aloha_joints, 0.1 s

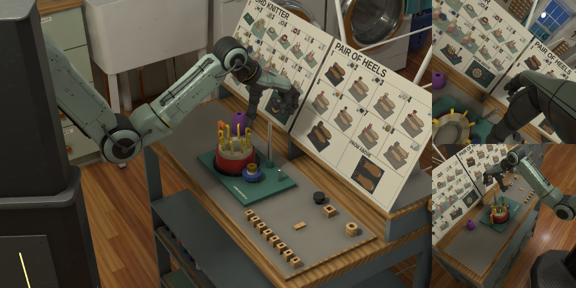R joints 67 22 101 4 -85 -6, 355 -555 206, 1 -2 -100, 50 -86 2, 111, tips 20 -11 148, 28 122 150, 7 115 150, -13 48 80. Torso joints 706. Base. Camera -1246 -459 1202, 83 3 -56, 0 -100 -5
[1.167, 0.381, 1.770, 0.078, -1.485, -0.105, 0.96, 0.020, -0.011, 0.148, 0.028, 0.122, 0.150, 0.007, 0.115, 0.150, -0.013, 0.048, 0.080, 0.706, 0.000, 0.000, 0.000]

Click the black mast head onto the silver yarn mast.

[1.167, 0.381, 1.770, 0.077, -1.485, -0.105, 1.00, 0.019, -0.013, 0.147, 0.031, 0.125, 0.149, 0.009, 0.126, 0.150, -0.013, 0.048, 0.080, 0.706, 0.000, 0.000, 0.000]
